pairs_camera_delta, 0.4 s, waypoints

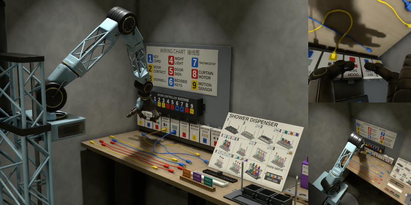R -36 104 2488, 9 74 67, -89 -24 39, 24, tips 0 -25 158, 30 125 157, 0 23 160, -30 124 158. Base. Camera 700, 0 -98 -18

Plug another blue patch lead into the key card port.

position x=-18 y=+56 z=+87 rotation rx=-4.5 ry=-6.8 rz=+1.4 grip=-1 thumb thumb_x=+0 thumb_y=+0 thumb_z=+0 index index_x=+0 index_y=+0 index_z=+0 middle middle_x=+0 middle_y=+1 middle_z=+0 ring ring_x=+0 ring_y=+2 ring_z=-1 | base forward=+0 left=+0 turn_left=+0.0
